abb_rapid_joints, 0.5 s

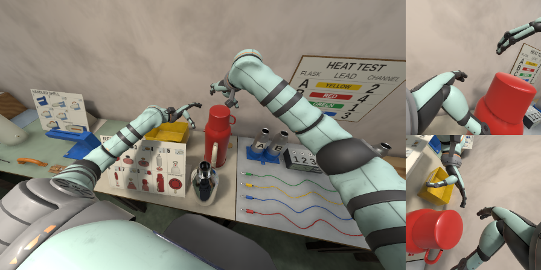R joints 81 9 -46 73 71 -89 22, 540 137 433, 38 -14 -92, 40 91 2, 81, tips 12 -22 96, 18 102 97, 3 102 98. L joints 15 49 -10 106 84 -42 59, 515 236 335, 22 -85 -47, -97 -21 -7, 81, tips 12 31 89, 18 -110 90, 3 -110 91. Torso joints 354. Base. Head 23 46. Camera 84 33 743, 61 27 -75, 39 -92 -1
T_ROB_R: MoveAbsJ [81.5,8.5,-45.6,73.4,71.4,-89.0,22.3], vmax, fine, tool0;
T_ROB_R: g_MoveTo 80.6;
T_ROB_R: Set_thumb [12.1,-22.4,95.9];
T_ROB_R: Set_index [17.6,101.8,96.6];
T_ROB_R: Set_middle [3.3,102.4,97.7];
T_ROB_L: MoveAbsJ [14.7,49.4,-9.9,106.1,84.0,-41.9,58.8], vmax, fine, tool0;
T_ROB_L: g_MoveTo 80.6;
T_ROB_L: Set_thumb [12.3,30.6,89.0];
T_ROB_L: Set_index [17.7,-110.4,89.9];
T_ROB_L: Set_middle [3.3,-110.4,91.1];
Set_torso [353.9];
Set_base [0.0,0.0,0.0];
Set_head [22.8,46.5];

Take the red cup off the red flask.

T_ROB_R: MoveAbsJ [82.6,6.9,-47.6,72.8,68.3,-88.0,19.8], vmax, fine, tool0;
T_ROB_R: Set_thumb [12.8,-22.7,95.8];
T_ROB_R: Set_middle [3.3,102.0,97.8];
T_ROB_L: Set_thumb [12.3,30.8,88.8];
T_ROB_L: Set_index [17.7,-111.0,89.3];
T_ROB_L: Set_middle [3.4,-110.5,91.1];
Set_base [0.1,0.0,0.0];
